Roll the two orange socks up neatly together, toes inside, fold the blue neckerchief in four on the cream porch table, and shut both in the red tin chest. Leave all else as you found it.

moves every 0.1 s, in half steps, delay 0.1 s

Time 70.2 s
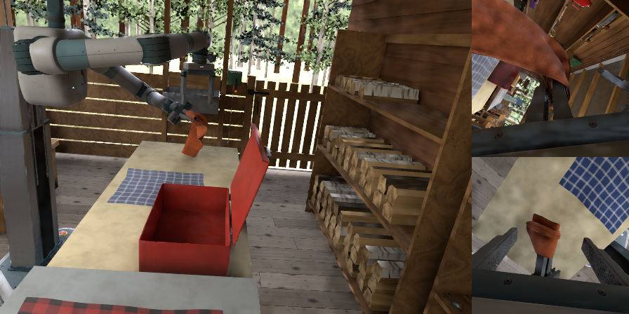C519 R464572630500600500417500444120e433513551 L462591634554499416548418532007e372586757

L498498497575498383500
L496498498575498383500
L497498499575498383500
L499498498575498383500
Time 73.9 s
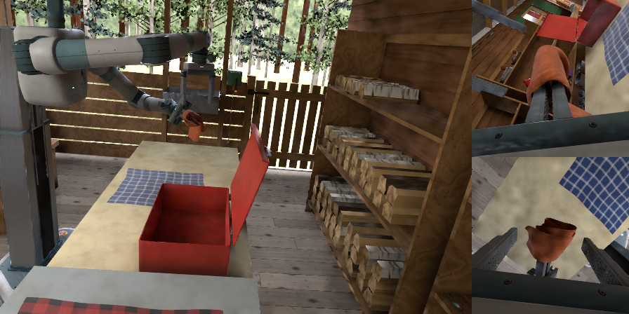C519 R464572630500600500417500444120e433513551 L462591634554499416458586472007e367597752

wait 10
R499528498
R499558498
R499584498
R497590499500500500494
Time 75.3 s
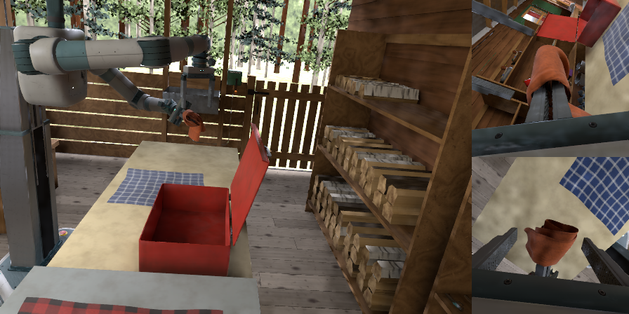C519 R464578630500600500417500444120e433516551 L462591634554499416458586472007e367597752

R497590499
R497584499500500500480
R497574499
R496562498502500499469
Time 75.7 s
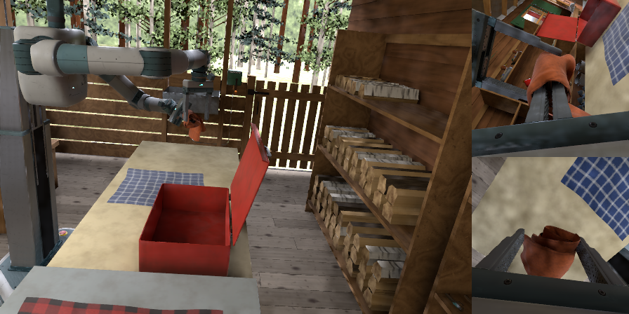C519 R464592630500600500417500444095e434524551 L462591634554499416458586472007e367597752

R498540497
R498520497502502499490
R499506498500500500490
R497500499500500500490
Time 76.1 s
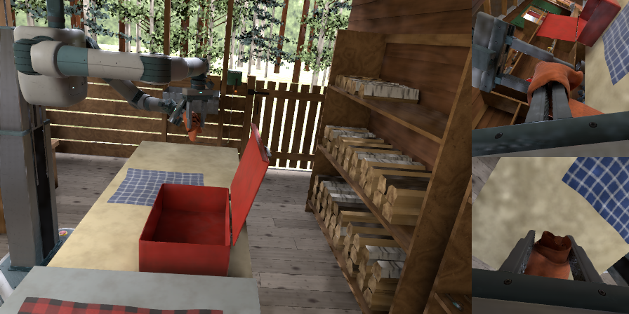C519 R464599630500600500417500444054e434529550 L462591634554499416458586472007e367597752

R497500499500500500490
R497500499500500500490
R499498498500500500490
R499498498500500500490
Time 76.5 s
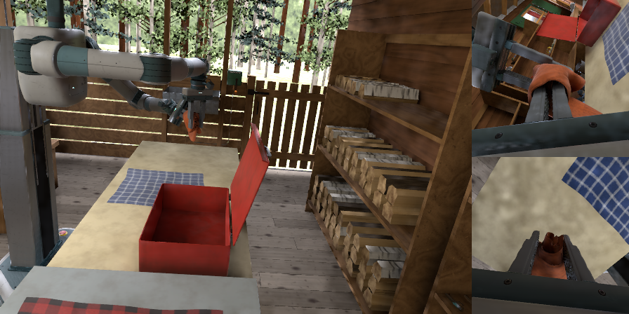C519 R464599630500600500417500444040e434529550 L462591634554499416457586472007e367597752

R497498499500500500490
R497498499500500500490
R496498500500500500490 L496494493501502497500
R497498502500500500490
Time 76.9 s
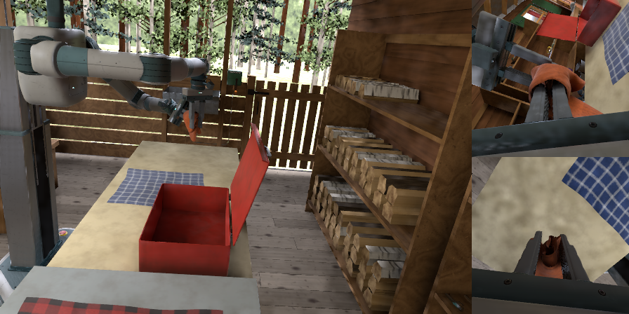C519 R465599630501600500417501444030e434529550 L462591635555499416457586471007e366596753

R495498503501500502490
R495498503501500502490
R496498505501500502490
R498498504500500500490
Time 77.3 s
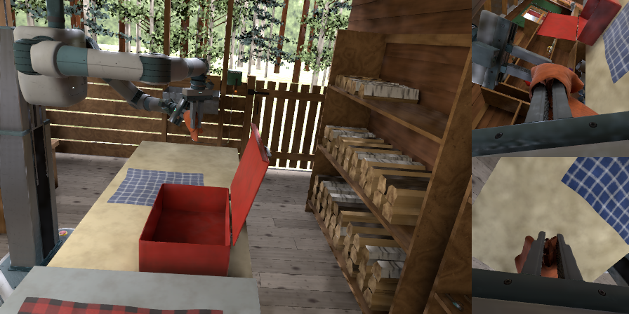C519 R464599630500600500417500444018e434529550 L462591635555499416458586472007e366597753

R498498504500500500491
R496498505500500500492
R496498505500500500492
R497498507500500500493
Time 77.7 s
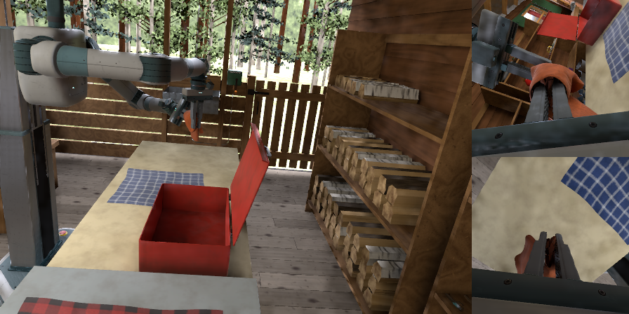C519 R464599629500600500417500444015e434529549 L462591636555499416458586472007e366597753

R499498506500500500493
R499498506501500502493
hold
hold
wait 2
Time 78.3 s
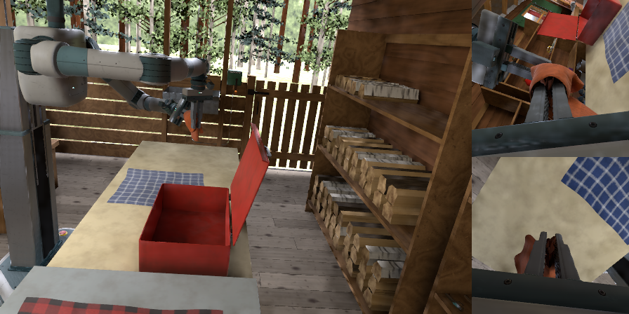C519 R464599629500600500417500444014e434529550 L462591636555499416458586471007e366597753

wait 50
L493496485502502499510
L493496485502502499506
R496498505500500500494
R498498504500500500494 L494496487499502498497
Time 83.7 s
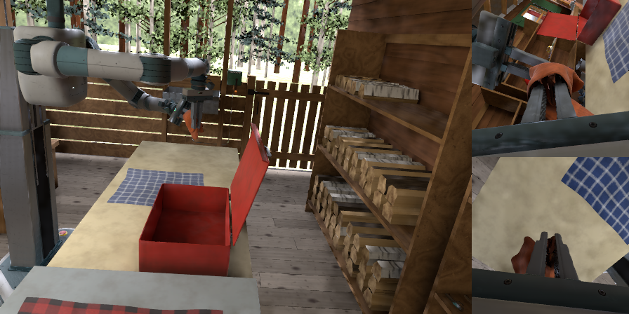C519 R464599630500600500417500444012e434529550 L462591635555499416458586472014e366596753

R498498504502502499494
hold
L492496488500502500500
L484496501
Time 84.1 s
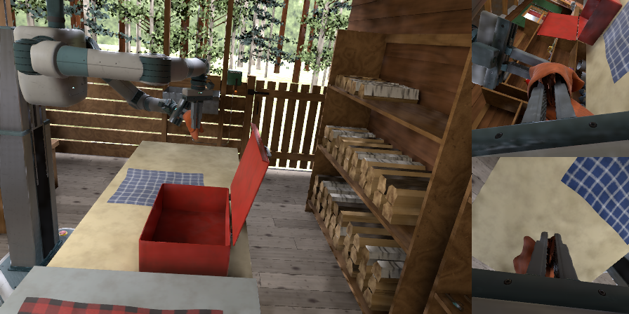C519 R464599629500600500417500444011e434529550 L462591635555499416459587472013e366597752

R499498506500500500500 L475494516499500503500
L461494539498496504500
L448496560498494504500
L440496574497492502500
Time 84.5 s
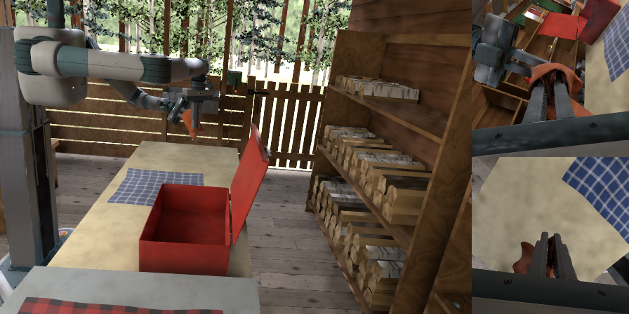C519 R464600630500600500417500444010e434530550 L459591639556499417458586470012e363595755

R500496493 L441496578497490502500
R506496480 L451494567497490502500
R510498460 L461496551498492504504
R496502417 L470498517500502504500
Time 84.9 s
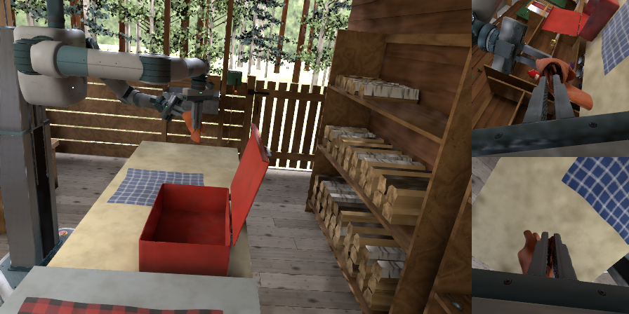C519 R465599629500600500417500444009e434529550 L450591652561499420458585467013e348593763

R475508376 L475500483504512507507
R455510348 L465508442509528513500
R443512337500500500500 L453514412511540521506
R436512334e446502345 L443522396513548532500
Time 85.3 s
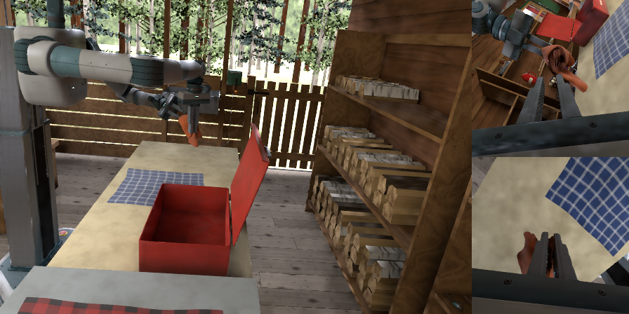C519 R462601610501600501417501444009e431530533 L445591649554504416451583472028e346591765

R435512335e434500345 L439528394516548540506
R435510335 L440534399521544544500
R436512334 L443538404525540546505
R436512334 L444540410529536548500
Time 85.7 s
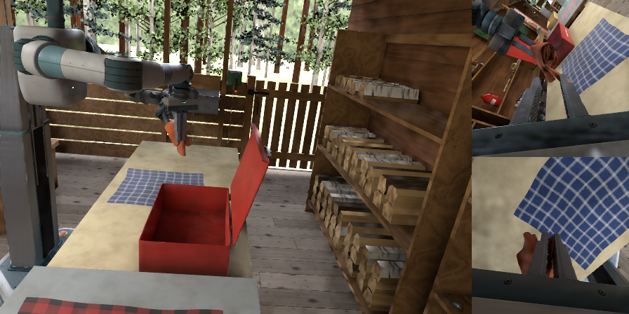C519 R452603583501600501417501444009e421530507 L436596632528520406430571495039e361589761

R436512334 L449542416532532550505
R436510334e383502373 L451544424539526549500e618472436
R437510336e374500381 L456544431542520547505e618468429
R436510337e365500389 L461544439547514544500
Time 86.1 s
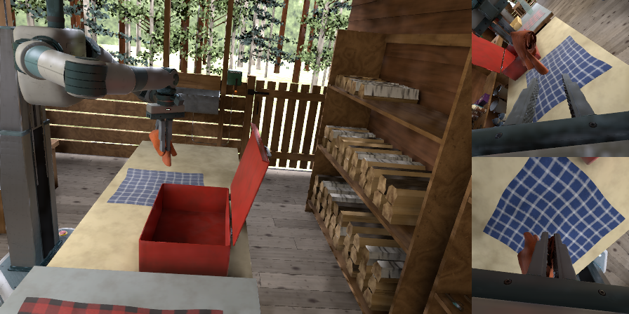C519 R442605556500600501417501444009e403532484 L428604618502541409414548519049e379586753

R436512337e361502402 L468544447550510541503
R436512337e356502412 L475542454555504538500
R437512339e353500423 L482542461559498533500
R437510339 L489540469561492528500
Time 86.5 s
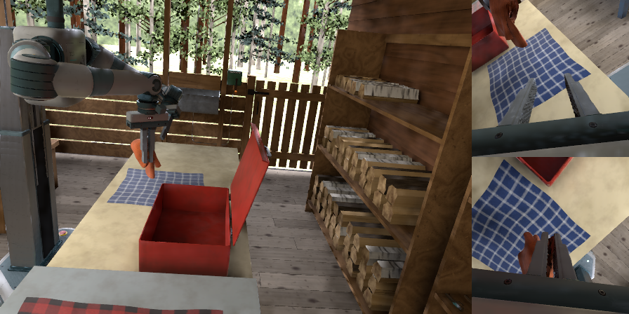C519 R432607529500600501417501444009e380532466 L423611609485563424408518533052e397580740

R436510337 L497538473562488519500
R436510337 L505534478562484515500
R437510339 L511530481562480508500
R438514340497500499500 L522528483562474503500
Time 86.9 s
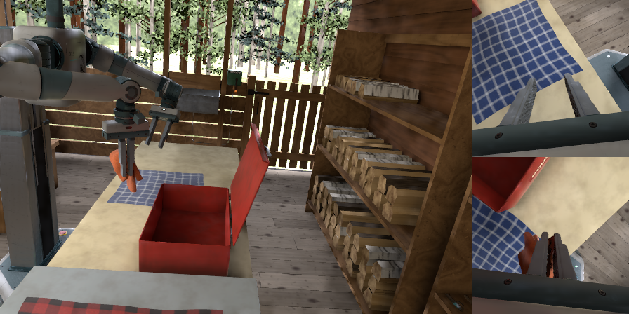C519 R422610502500600501417501444009e354532456 L423618604480584449405496529052e413572723

R439518342 L528526484560472497500
R444534353 L536526482558468491500
R452552374 L541530479555468486500
R467574412 L550542470549470480500
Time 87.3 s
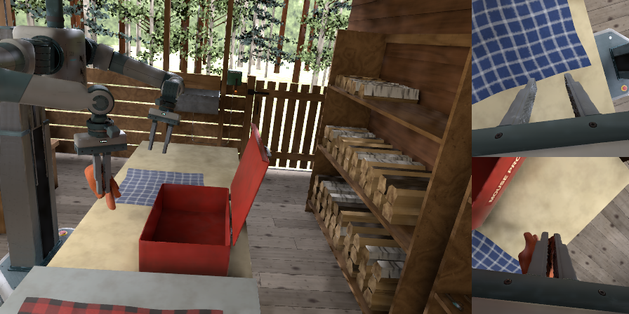C519 R413614477500600501417501444009e334531452 L428622601487596477401489511052e423563703

R484590449 L554554465544474479500
R501598483 L544554469529482482500
R515596505 L530544476516490488500
R531576523 L514526489
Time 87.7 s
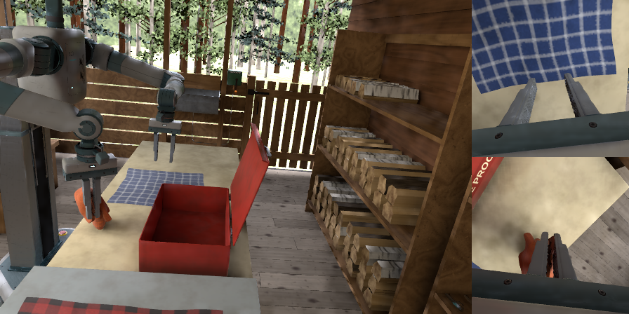C519 R411629468500600500417500444009e331532452 L436631595498600499400498496052e427559683

R544554536 L504512495502498496500
R553538542
R556530543 L498500501
R554524539e574512512
